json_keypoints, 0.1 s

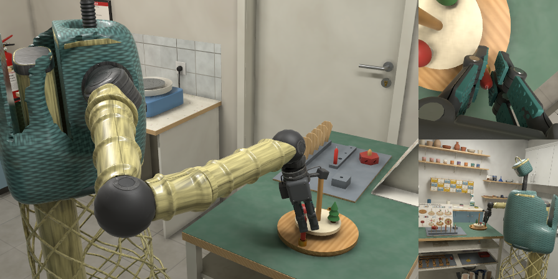R 504 -579 959, 25 -11 -96, -43 -90 0, 13. Base. Camera -106 -1533 1667, 31 87 -39, 94 -34 -2
{"arm": {"points": [474.3, -566.0, 1074.7, 510.8, -564.6, 959.2, 496.7, -594.3, 959.0]}, "base": [0.0, 0.0, 0.000]}

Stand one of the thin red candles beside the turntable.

{"arm": {"points": [474.2, -566.0, 1069.2, 509.8, -566.9, 953.8, 498.1, -591.6, 953.6]}}
